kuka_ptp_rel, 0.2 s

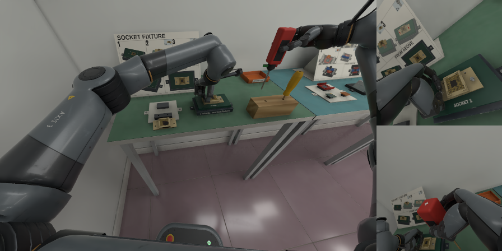R joints 57 61 -13 55 -66 77 -161, 662 -284 272, -8 90 -44, 100 7 -3, 36, tips 18 18 124, 26 71 125, 6 71 124, -15 71 121. L joints 94 25 -70 61 -119 94 -102, 639 -36 46, -11 2 -99, -88 -46 9, 0, tips 17 -34 108, 25 -55 110, 6 -44 69, -13 -41 61. Torso joints 527. Base. Camera 131 5 402, 69 5 -73, 7 -100 0

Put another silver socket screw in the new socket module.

R: PTP_REL {A1 0.04, A2 -0.03, A3 -0.03, A4 -0.05, A5 -0.02, A6 0.00, A7 -0.02}
R: GRIP(21.0)
L: PTP_REL {A1 -0.01, A2 -0.01, A3 0.00, A4 -0.05, A5 0.00, A6 -0.02, A7 -0.03}
L: GRIP(3.6)
L: SET_thumb({thumb_x 0.0, thumb_y 2.8, thumb_z 0.0})
L: SET_index({index_x 0.0, index_y -1.3, index_z 0.1})
